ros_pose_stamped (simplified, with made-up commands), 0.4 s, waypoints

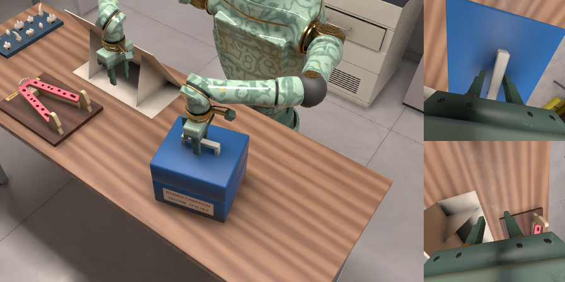R 538 -245 217, 4 0 -100, 100 -3 4, 42. L 591 130 202, -1 1 -100, 96 28 0, 40. Base. Camera 1260 687 1215, -52 -40 -75, -61 79 0
right_pose: {position: {x: 0.5376, y: -0.2446, z: 0.2175}, orientation: {x: 0.718, y: 0.696, z: 0.017, w: 0.015}}
right_gripper: {position: 0.0417}
left_pose: {position: {x: 0.5908, y: 0.1301, z: 0.2020}, orientation: {x: -0.600, y: -0.800, z: -0.003, w: 0.007}}
left_gripper: {position: 0.0399}
base: {forward: 0.0000, left: 0.0000, turn_left: 0.000}

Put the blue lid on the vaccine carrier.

right_pose: {position: {x: 0.5382, y: -0.2445, z: 0.2168}, orientation: {x: 0.718, y: 0.696, z: 0.017, w: 0.015}}
left_pose: {position: {x: 0.5918, y: 0.1304, z: 0.2080}, orientation: {x: -0.600, y: -0.800, z: -0.005, w: -0.002}}
base: {forward: 0.0000, left: 0.0001, turn_left: 0.000}
